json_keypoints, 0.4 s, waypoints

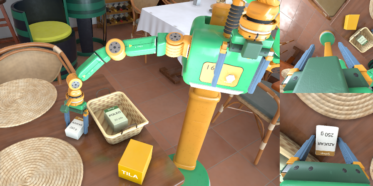R 273 -534 19, 16 -2 -99, -9 -100 0, 77. L 330 -5 413, 0 0 -100, 0 -100 0, 80. Camera 819 -141 724, -77 -17 -62, -25 97 4
{"right": {"points": [253.7, -532.0, 137.4, 277.4, -485.9, 18.9, 269.1, -582.1, 19.1]}, "left": {"points": [330.4, -5.1, 532.9, 330.2, -55.0, 412.9, 330.2, 45.0, 413.0]}}

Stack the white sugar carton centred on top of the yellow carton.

{"right": {"points": [253.6, -531.6, 137.0, 276.8, -488.2, 18.6, 269.1, -578.4, 18.7]}, "left": {"points": [330.0, -5.0, 533.1, 330.0, -55.0, 413.1, 330.0, 45.0, 413.1]}}
